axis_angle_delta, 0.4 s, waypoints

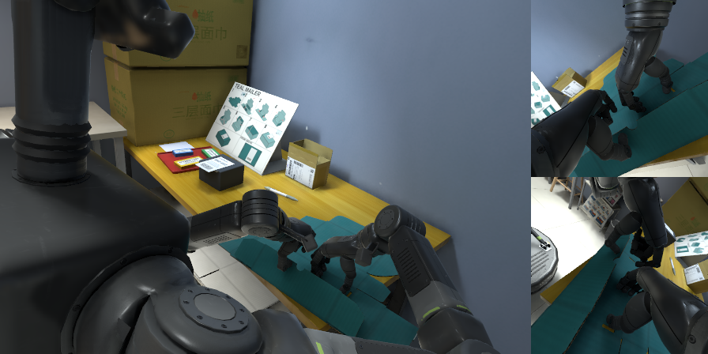R 527 -120 18, 1 -1 -100, -2 100 -1, 52, tips 15 13 124, 21 80 126, 4 81 125, -12 81 122, -28 83 109. L 494 -40 46, 16 0 -99, -99 -1 -16, 27, tips 16 -18 106, 16 -77 108, 6 -43 74, -10 -40 66, -21 -39 60. Base. Camera -44 -362 549, 70 57 -43, 67 -74 10

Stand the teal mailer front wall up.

right position: -0.2 -0.1 -1.1; rotation: -0.98 0.18 0.11 1.7; gripper: 5.4; thumb: 0.0 0.0 0.0; index: 0.1 0.5 0.1; middle: 0.0 0.1 0.0; ring: 0.0 0.0 0.0; little: 0.0 0.1 0.0
left position: -5.2 -0.1 0.5; rotation: 0.01 -1.00 0.03 7.0; gripper: 2.7; thumb: 0.0 0.1 0.0; index: 0.0 0.0 0.0; middle: 0.0 0.0 0.0; ring: 0.0 -0.1 0.0; little: 0.1 0.1 0.0
base: 0.0 0.0 0.0
